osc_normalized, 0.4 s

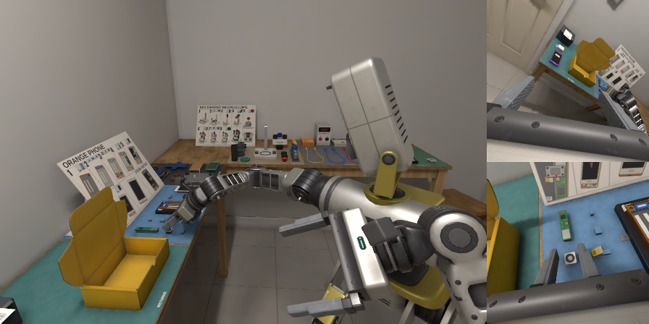R 400 -527 820, 55 -52 -65, -69 -72 0, 33. L 427 41 1034, 56 -71 -42, -57 -70 43, 110. Camera 686 258 1322, -58 -74 -34, -78 62 -2

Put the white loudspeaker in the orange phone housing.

[0.002, 0.002, -0.064, 0.000, 0.000, 0.000, 0.40, 0.000, 0.000, 0.000, 0.000, 0.000, 0.000, -1.00]
